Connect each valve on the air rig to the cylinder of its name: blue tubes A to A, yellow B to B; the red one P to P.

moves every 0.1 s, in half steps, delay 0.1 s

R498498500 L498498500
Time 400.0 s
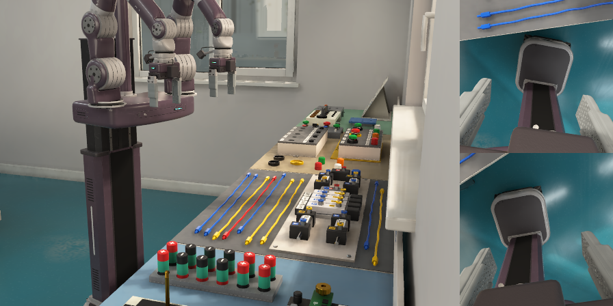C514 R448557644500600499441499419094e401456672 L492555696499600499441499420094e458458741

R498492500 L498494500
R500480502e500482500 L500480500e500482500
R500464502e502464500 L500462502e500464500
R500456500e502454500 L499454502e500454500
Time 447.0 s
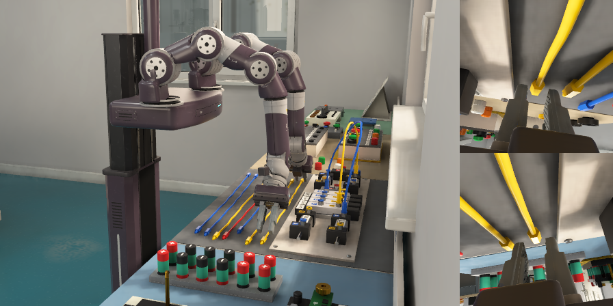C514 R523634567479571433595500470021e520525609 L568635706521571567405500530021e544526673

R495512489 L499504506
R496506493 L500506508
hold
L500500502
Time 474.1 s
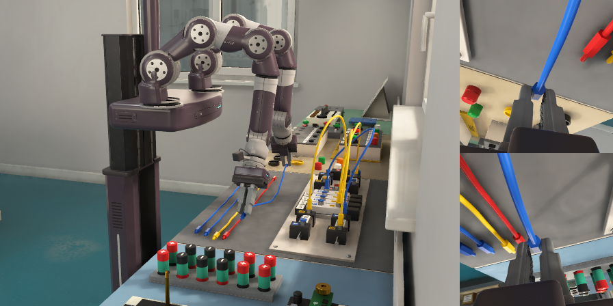C514 R509625584480586453590497457012e519508613 L556625725518586548402511517012e541508696

R520464507527520483500 L520466481464484496500
R523466511526520481500 L523468478464484496500
R524468513526520481500 L525468475464484494500
R526472514526520479500 L528470473466484494500
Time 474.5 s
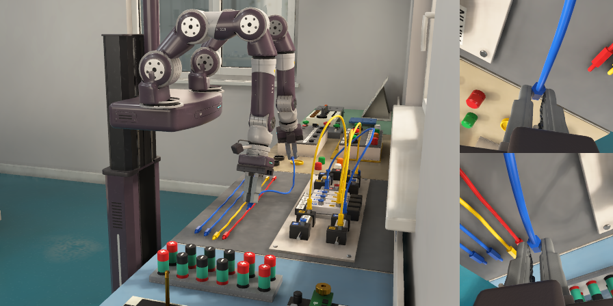C514 R514618586487595473583495444012e514495605 L561618720517595526401517502012e538496705

R530474515525520477500 L529472468464484494500
R533476517523520478500 L531476466464484494500
R531478519523520478500 L535478465464484494500
R534480521525520475500 L538478462464484494500
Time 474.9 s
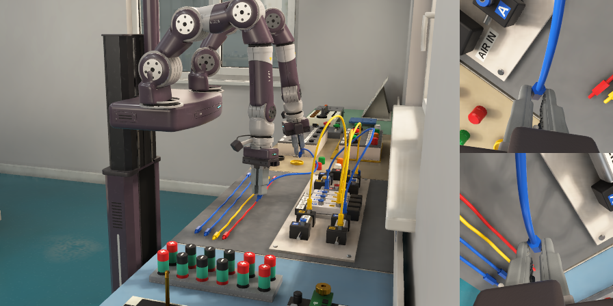C514 R521612589500600491572494431012e509487599 L568612713519598503403519486012e535490710

R536482522524520473500 L536482460464484494500
R536486522522520474500 L535486458466484494500
R534488523522518472500 L537488458466484494500
R535492524522518472500 L537490456466486494500
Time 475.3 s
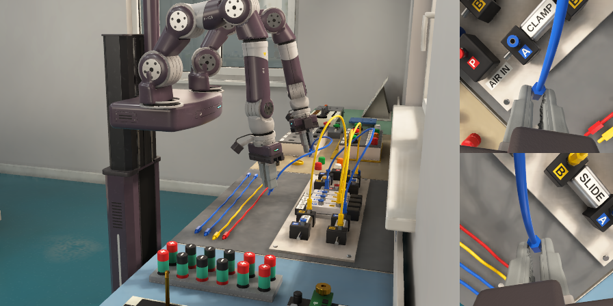C514 R529609593518598506560494420012e505484596 L576609705523595481406517470012e536489714

R536494528522518472500 L538492452466486494500
R538496530522518470500 L539494447466484494500
R543500531521518468500 L538498445468484494500
R545504534520516471500 L540502443468486494500
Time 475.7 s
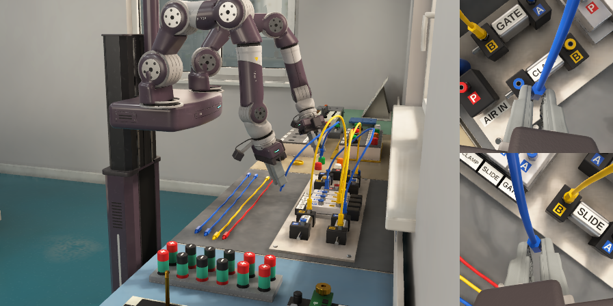C514 R538608599540590517548495412012e501487596 L584608694530587461411511456012e538494715

R550508537520516471500 L540508437468486495500
R558514535519514469500 L546512433468486495500
R568518533519512469500 L551516430470486495500
R575522531513508478500 L555522429481490496500
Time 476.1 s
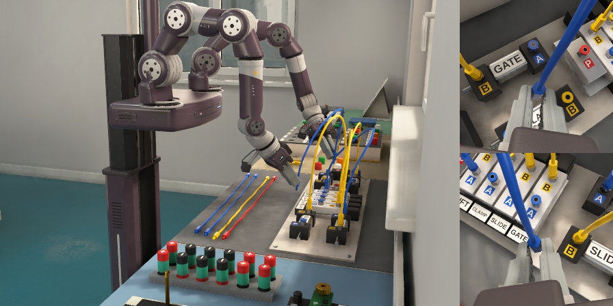C514 R550610606560577522537498407012e504496597 L594609681537575445416502446012e541502712

R579524528506504490500 L558526432491496498500
R569522522 L550524443
R553516516 L537518458
R527508508 L517510477
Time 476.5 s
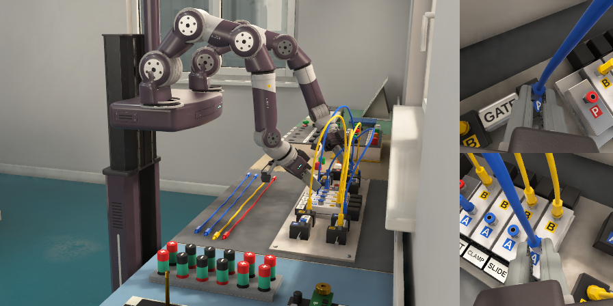C514 R566615611566571524534500406012e510506601 L605614668539571441417499444012e547513705

R507502502500500498500 L504502491
hold
L498498499
L498500499
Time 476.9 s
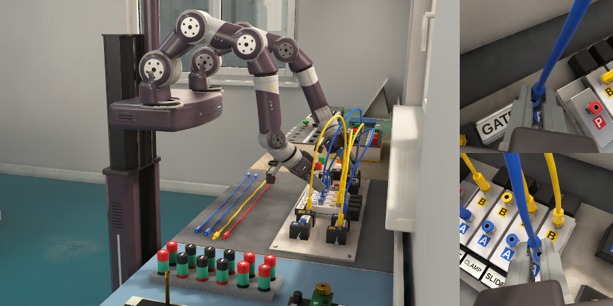C514 R568616611567571524534500406012e512508602 L607615666540571442417500443012e548515703

hold
R498498500
hold
hold
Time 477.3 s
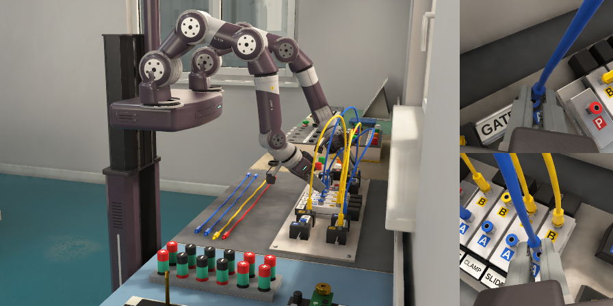C514 R568616611567571524534500406012e512508602 L607615666540571442417500444012e548515703

hold
hold
R496506499 L496508501500500498500
R493512498500500502500 L494514501499500496500
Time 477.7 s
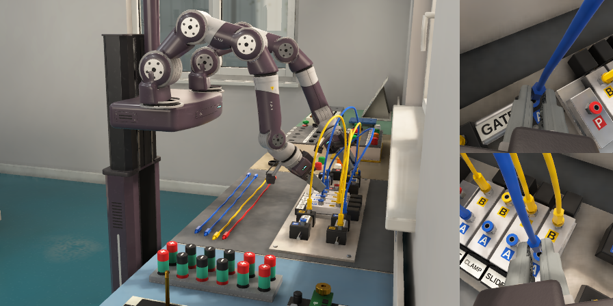C514 R568616612567571524534500406012e512508602 L607615666540571442417500444012e548515703

R494514499 L494514501
R496512499 L496512501
R496512501 L498512500
R498514500 L498514499
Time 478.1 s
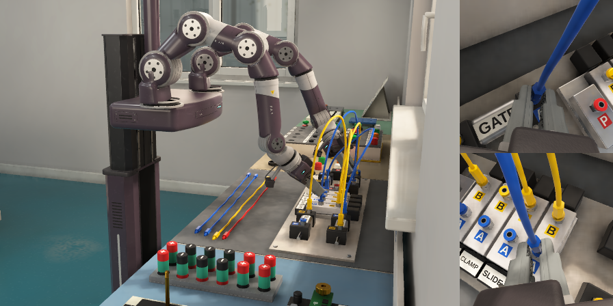C514 R568620611566571524534500406012e512510602 L607619666541570441417501444012e548518703

R500514500 L496516499
R498520499499500502500 L496520501502498501500
R496524499498500507500 L496522501
R496526499 L495524503505500503500
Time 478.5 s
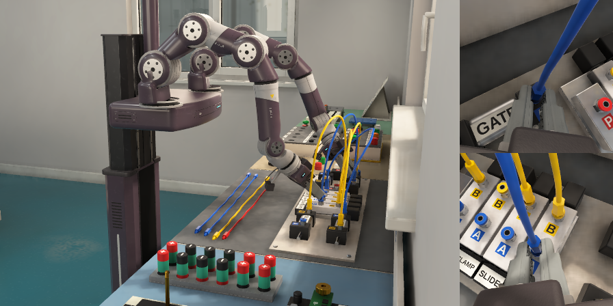C514 R568622611567571524534500406012e513513602 L607621666542570441418501443012e548521703

R498528499 L496526501505500505500
R498528500 L498526499
R496528499 L498522500
R494522499498500509500 L495522503505500505500
